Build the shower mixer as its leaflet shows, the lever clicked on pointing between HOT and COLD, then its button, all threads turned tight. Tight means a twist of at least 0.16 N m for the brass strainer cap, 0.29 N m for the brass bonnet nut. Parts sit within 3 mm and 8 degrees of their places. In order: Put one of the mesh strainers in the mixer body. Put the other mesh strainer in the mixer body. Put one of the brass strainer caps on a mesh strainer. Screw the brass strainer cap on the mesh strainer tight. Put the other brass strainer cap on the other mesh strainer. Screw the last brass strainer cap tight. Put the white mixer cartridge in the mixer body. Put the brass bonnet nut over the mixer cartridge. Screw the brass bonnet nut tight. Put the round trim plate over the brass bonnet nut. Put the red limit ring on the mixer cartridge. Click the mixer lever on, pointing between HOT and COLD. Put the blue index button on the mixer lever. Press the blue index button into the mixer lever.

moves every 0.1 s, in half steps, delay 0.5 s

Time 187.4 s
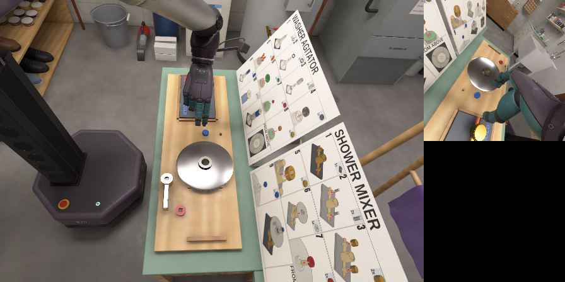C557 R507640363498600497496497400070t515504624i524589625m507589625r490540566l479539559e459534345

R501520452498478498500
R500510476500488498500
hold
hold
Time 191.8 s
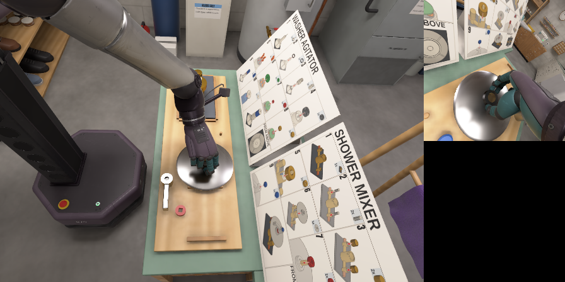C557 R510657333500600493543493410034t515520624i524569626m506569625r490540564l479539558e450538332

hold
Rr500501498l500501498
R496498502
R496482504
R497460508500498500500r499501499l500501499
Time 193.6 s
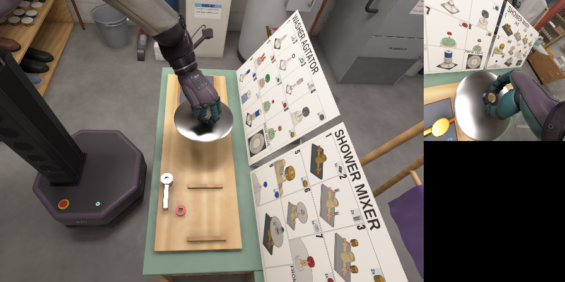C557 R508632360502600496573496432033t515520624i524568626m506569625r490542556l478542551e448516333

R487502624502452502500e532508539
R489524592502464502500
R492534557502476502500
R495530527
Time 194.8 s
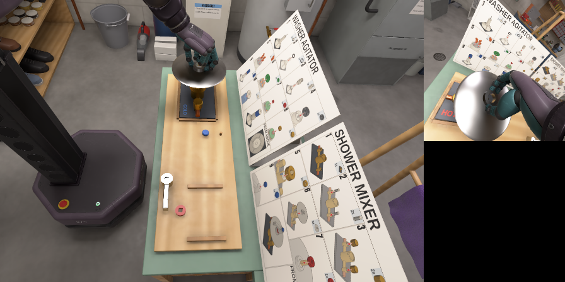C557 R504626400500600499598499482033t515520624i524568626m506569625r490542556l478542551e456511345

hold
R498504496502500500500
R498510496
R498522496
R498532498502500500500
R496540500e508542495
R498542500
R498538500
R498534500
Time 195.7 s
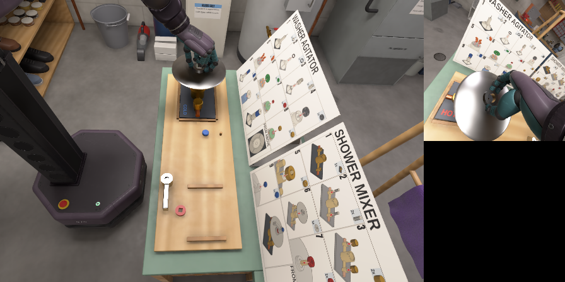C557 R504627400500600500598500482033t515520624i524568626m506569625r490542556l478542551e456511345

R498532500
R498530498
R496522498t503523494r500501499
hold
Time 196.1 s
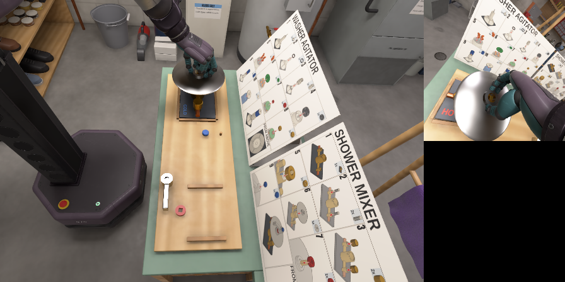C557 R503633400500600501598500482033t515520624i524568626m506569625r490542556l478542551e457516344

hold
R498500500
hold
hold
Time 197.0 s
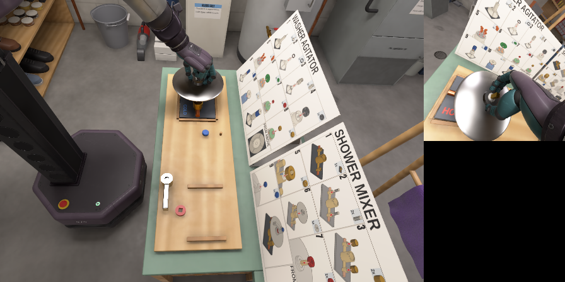C557 R503640400500600501598500482033t515520624i524568626m506569625r490543556l478542551e458523345

Ri500511499r500498506l500499503
Rt500498500i499506500r500499504l500499503
Rr500497504l501499506
Rr500499505
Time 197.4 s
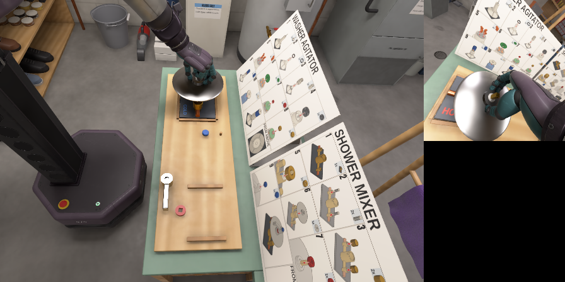C557 R503640400500600501598500482038t515518625i524570626m506570625r490543556l478542551e458523345

Ri500499500l501499504
R498494500t500501500r500501503l500500502
R498484500l500499501
R498470500r500500501
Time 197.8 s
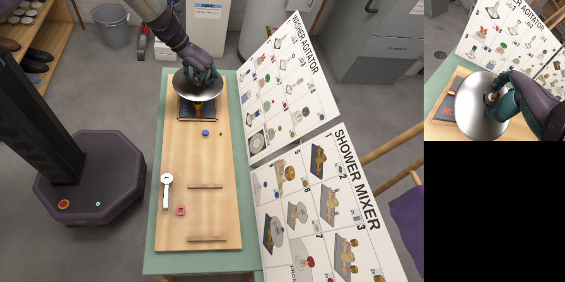C557 R503640400500600501598500482054t515512624i524581625m506580625r490541560l478540554e458523345

R498454500e492462497
R500444498e487454493
R498444498e488452497
R500454498e490460499
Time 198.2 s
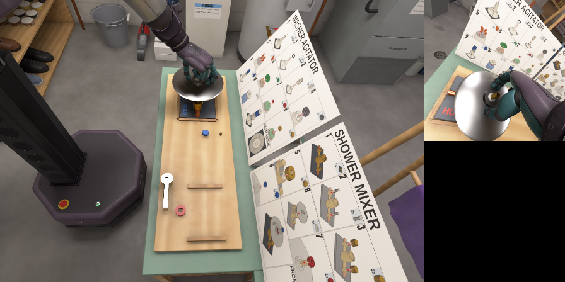C557 R503640400500600501598500482052t515513624i524580626m506580625r490540565l479540559e458523345

R498470500e494474501
Re496488498
hold
hold
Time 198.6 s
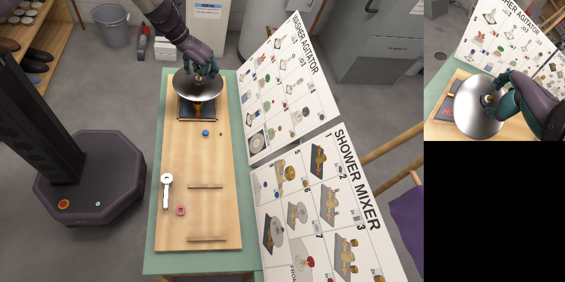C557 R503633400501600501598500482051t515514624i524580626m506580625r490540566l479539559e457518344

hold
hold
Rt500499500i500501500m500499500
Rt500494501i498508501m500490497
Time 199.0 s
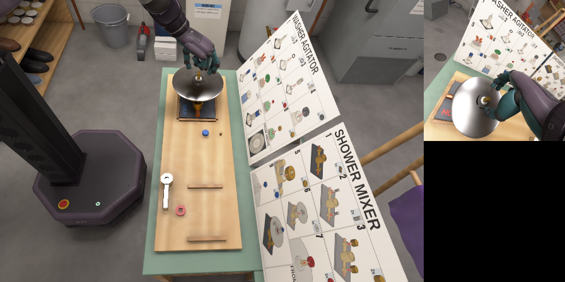C557 R503629400500600501598500482051t515514624i524580626m506580625r490540566l479539559e456513344

Rt500485501i495517501m499471479
Rt500479499i494522498m500466460
Rt500481498i494516497m500479461
Rm501492475
Ri498503499m501499488
Rm501499494
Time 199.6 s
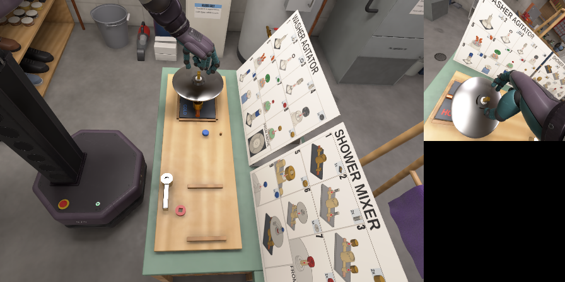C557 R503629400500600501598500482054t515510625i522585627m506573623r490540566l479539559e456513344

Rm500500496
Re505486514
Re514464541
Re521444568
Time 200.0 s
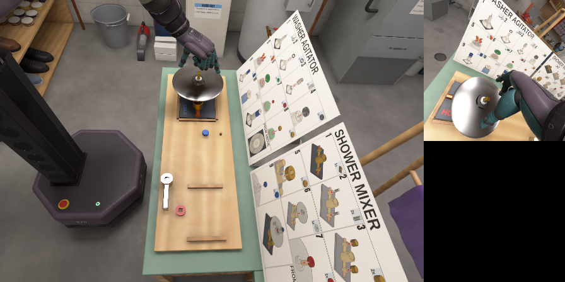C557 R503629400500600501598500482071t515489623i516605624m506544580r490540566l479539559e456513344

Re523434586
R498498500e522434594
R497498494498498500500t500512502i500494502e517442589
R495502474496494500500t500517502i500489502e508462557
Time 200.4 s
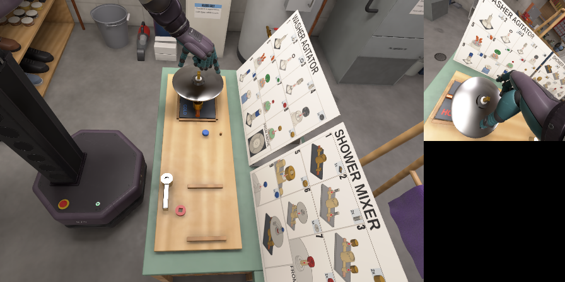C557 R503629400500600501598500482072t515488623i515606624m506543574r490540566l479539559e456513344

R493508448490484501500t500515501i500488501e495478513
R487518415482472502500t500510500i500489500e485492471
R482526385476460500500t500510499i500490499
R478532366470452499500t500513500i500489500
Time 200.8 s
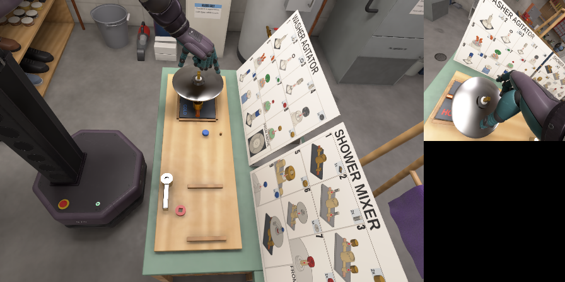C557 R503629400501600501598500482071t515488623i515605624m506543574r490540566l479539559e459504355

R475534356468446497500t500512500i500488500
R475534354467444495500t500499500i499496500
R475534354467442493500t500504499i500494499m500500499e449534399
R473536356467442489500t500502500i500495500m501500500e438542390
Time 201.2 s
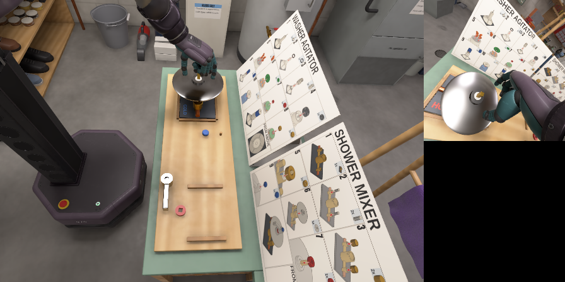C557 R503630392500600495600499491046t515506625i515590626m506543574r490540566l479539559e459499360

R473536356467442487500t500503500m500500501e428546387
R473536356468442483500t500501500i500498500m500500501e413556382
R473534358470442481500t501511498i501490498m500500498r500501498l500501499e397564380
R473536356472442479500t500501500i500499500m500500499r500500501l500501500
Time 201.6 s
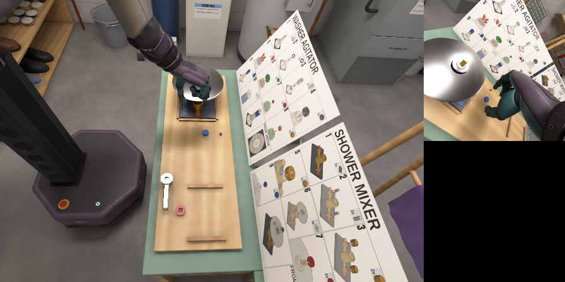C557 R500636370505598479598499520031t515516625i515579625m506543574r490540566l479539559e455501349

R473536354471442477500t500507499i500492499m500500498r500500499l500500499e385570399
R472538348473444475500t499496501i499504501m500500501r500500501l500500501e410568427
R470540348475444472500t500497501e441566454
R469542352479444474500e465570471
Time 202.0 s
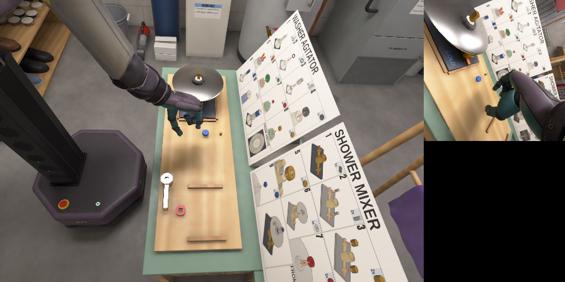C557 R497641347520592466587499548024t515519624i515574625m506543575r490540566l479539559e445508332

R470540364483446476500i500502500
R473534390488456481500t500499500
R480526420493468487500
R487516455495480492500
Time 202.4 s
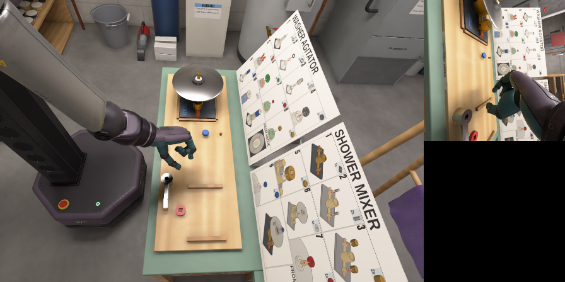C557 R495646324542583462569498572018t515524624i515570625m506543573r490540565l478539559e428518316

R494508479
hold
hold
hold
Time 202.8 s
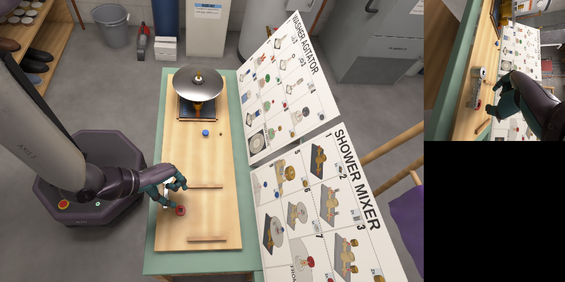C557 R492652303561573469548497588023t515521625i515573625m506543574r490540566l478539560e424529312

hold
hold
hold
R498498504
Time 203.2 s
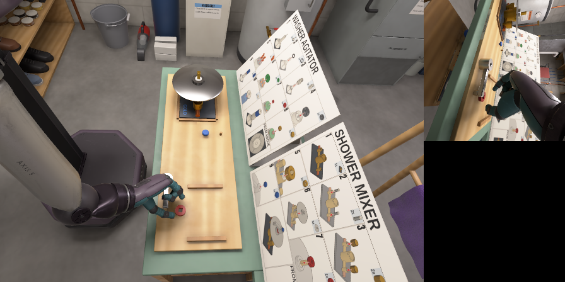C557 R491653299565571472542497591023t515520625i515573625m506543574r490540566l478539560e424534312

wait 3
R502510502
R506522499
R508530499
R508530497
R506528497
R506524497498500498500
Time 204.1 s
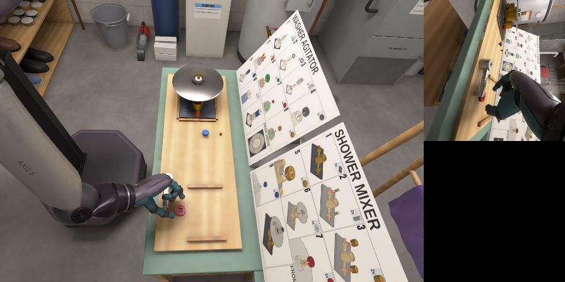C557 R491653299565571472542497591023t515520625i515573625m506543574r490540566l478539560e424534312

hold
hold
hold
hold
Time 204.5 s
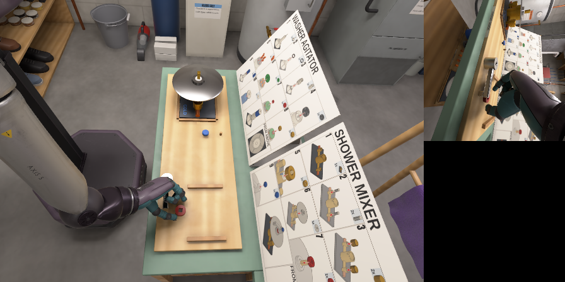C557 R492658299565571472542497591023t515520625i515573625m506543574r490540566l478539560e425539313

R500502502
R500504502
Rt501500500
Rt502500500
hold
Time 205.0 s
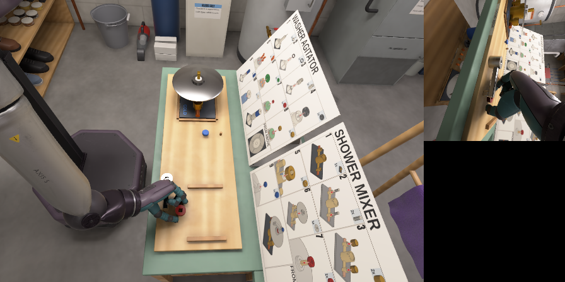C557 R493660299565570471542498591023t514520624i515573625m506543574r490540566l478539560e426542314

hold
Rt502505500i500496500
hold
Ri500495500
Rt502505500i500495500
Rt502505500i500495500
Rt502506500i500494500
Rt502506500i501494500
Rt502507500i501493500
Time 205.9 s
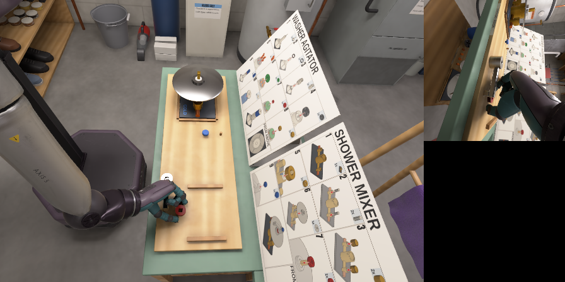C557 R493661298565570471542498591021t513521624i515571625m506543574r490540566l478539560e425542314

Rt502507500i501492500
Rt502504499i501495499
Rt502509498i501491497m500500499r500500499l501500499
Rt502514496i502486495m500500497r500500497l501500497
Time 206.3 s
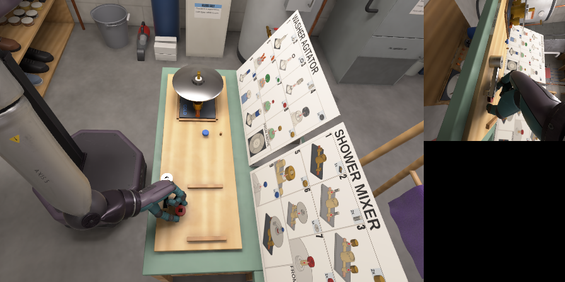C557 R493661298565570471542498591017t513523625i515568626m506543574r490540566l478539560e426542314

Rt503515496i503485495
Rt503515496i503485495m500500497r500500497l501500497
Rm500500497r500500497l500500498
Rm500500497l500500498
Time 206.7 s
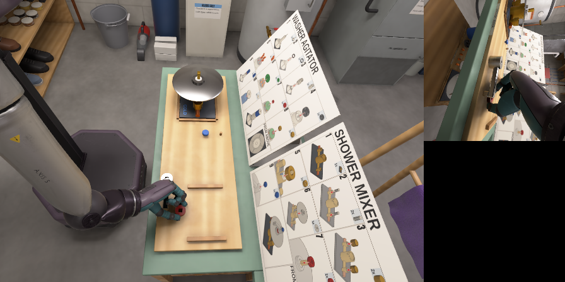C557 R493660299565570472542498591014t513526625i515565627m506543574r490540566l478539560e426543314

Rm500500497r500500497l500500498
hold
Rm500500497r500501497l500501498
R496494504
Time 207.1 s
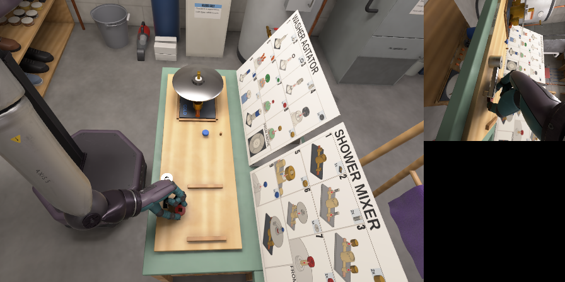C557 R494660299566570472542498591011t514528624i515564626m507544571r490540562l479539556e426543314

R497476510m500500497l500501498
R500458534r499501498e495450492
R505444568500498500500t501510498i501489497m500501498
R508440602t501507498i500492498r499502499l500501499
R511442624500496500500m500501501r500501501l500500501
